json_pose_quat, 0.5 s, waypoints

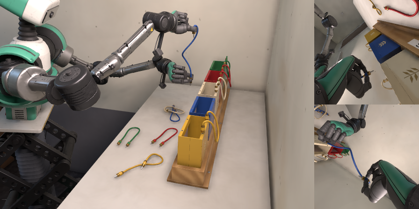R 661 -76 432, 97 20 -15, -21 97 -10, 1, tips 18 35 106, 19 56 109, 6 45 63, -10 43 57, -22 42 52. L 673 -34 220, 86 -51 -3, 50 86 -3, 0, tips 17 -36 105, 19 -56 108, 7 -45 63, -10 -42 56, -22 -42 51. Base. Camera 388 -1156 641, 11 90 -42, 99 -12 -1
{"right": {"position": [0.661, -0.076, 0.432], "rotation": [0.650, -0.115, 0.750, 0.033], "gripper": 0.001, "thumb": [0.018, 0.035, 0.106], "index": [0.019, 0.056, 0.109], "middle": [0.006, 0.045, 0.063], "ring": [-0.010, 0.043, 0.057], "little": [-0.022, 0.042, 0.052]}, "left": {"position": [0.673, -0.034, 0.220], "rotation": [0.669, 0.178, 0.695, -0.192], "gripper": 0.000, "thumb": [0.017, -0.036, 0.105], "index": [0.019, -0.056, 0.108], "middle": [0.007, -0.045, 0.063], "ring": [-0.010, -0.042, 0.056], "little": [-0.022, -0.042, 0.051]}, "base": [0.000, 0.000, 0.000]}

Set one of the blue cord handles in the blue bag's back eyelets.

{"right": {"position": [0.697, -0.175, 0.393], "rotation": [0.657, 0.016, 0.753, -0.033], "gripper": 0.000, "thumb": [0.018, 0.040, 0.103], "index": [0.019, 0.052, 0.107]}, "left": {"position": [0.706, -0.100, 0.229], "rotation": [0.685, 0.108, 0.710, -0.127], "thumb": [0.020, -0.048, 0.100], "index": [0.022, -0.044, 0.100], "little": [-0.021, -0.042, 0.051]}}
